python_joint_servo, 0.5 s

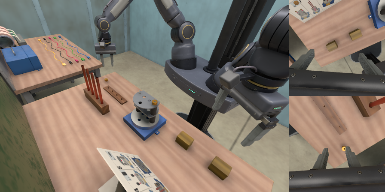R joints 16 33 -3 94 -23 49 -73, 476 -355 164, 0 1 -100, 94 -34 0, 42. L joints 22 5 12 112 -24 61 -19, 365 323 282, 0 0 -100, -34 -94 0, 110. Torso joints 501. Base. Camera 694 397 552, -43 -64 -64, -86 52 5
right.servo_j([0.272, 0.583, -0.047, 1.636, -0.403, 0.856, -1.277])
right.gripper.move(0.042)
left.servo_j([0.383, 0.092, 0.202, 1.957, -0.414, 1.061, -0.337])
left.gripper.move(0.110)
torso.move(0.501)
base.move(0.000, 0.000, 0.000)

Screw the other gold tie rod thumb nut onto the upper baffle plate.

right.servo_j([0.497, 0.793, 0.012, 1.482, -0.458, 0.750, -1.689])
